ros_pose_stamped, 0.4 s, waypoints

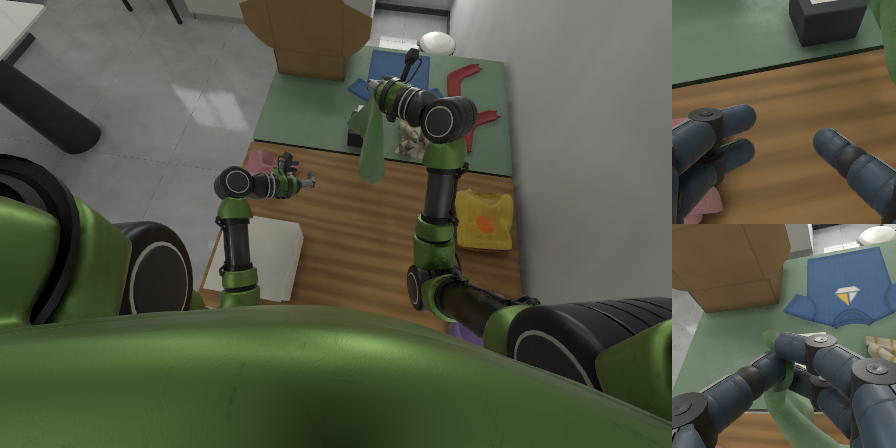R 632 -27 404, 84 18 -50, 10 -98 -18, 0, tips 0 -6 145, 12 3 146, -12 5 147. L 495 173 196, 76 -20 -62, -31 -95 -7, 34, tips 0 27 146, 12 -25 147, -12 -25 147. Base. Camera 88 9 871, 35 5 -93, 15 -99 0
right_pose: {position: {x: 0.6322, y: -0.0272, z: 0.4043}, orientation: {x: -0.867, y: -0.001, z: -0.487, w: 0.104}}
right_gripper: {position: 0.0000}
right_thumb: {thumb_x: 0.0000, thumb_y: -0.0058, thumb_z: 0.1446}
right_index: {index_x: 0.0115, index_y: 0.0030, index_z: 0.1459}
right_middle: {middle_x: -0.0115, middle_y: 0.0051, middle_z: 0.1469}
left_pose: {position: {x: 0.4948, y: 0.1732, z: 0.1963}, orientation: {x: 0.886, y: -0.159, z: 0.434, w: 0.037}}
left_gripper: {position: 0.0344}
left_thumb: {thumb_x: 0.0000, thumb_y: 0.0265, thumb_z: 0.1460}
left_index: {index_x: 0.0115, index_y: -0.0250, index_z: 0.1470}
left_middle: {middle_x: -0.0115, middle_y: -0.0250, middle_z: 0.1468}
base: {forward: 0.0000, left: 0.0000, turn_left: 0.000}

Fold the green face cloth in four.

right_pose: {position: {x: 0.6318, y: -0.0271, z: 0.4065}, orientation: {x: -0.865, y: -0.001, z: -0.491, w: 0.105}}
right_thumb: {thumb_x: 0.0000, thumb_y: 0.0246, thumb_z: 0.1247}
right_index: {index_x: 0.0115, index_y: -0.0203, index_z: 0.1324}
right_middle: {middle_x: -0.0115, middle_y: -0.0214, middle_z: 0.1311}
left_pose: {position: {x: 0.4946, y: 0.1732, z: 0.1962}, orientation: {x: 0.886, y: -0.159, z: 0.434, w: 0.037}}
left_gripper: {position: 0.0342}
left_thumb: {thumb_x: 0.0000, thumb_y: 0.0265, thumb_z: 0.1455}
left_index: {index_x: 0.0115, index_y: -0.0251, index_z: 0.1469}
left_middle: {middle_x: -0.0115, middle_y: -0.0251, middle_z: 0.1468}
base: {forward: 0.0000, left: 0.0002, turn_left: 0.000}
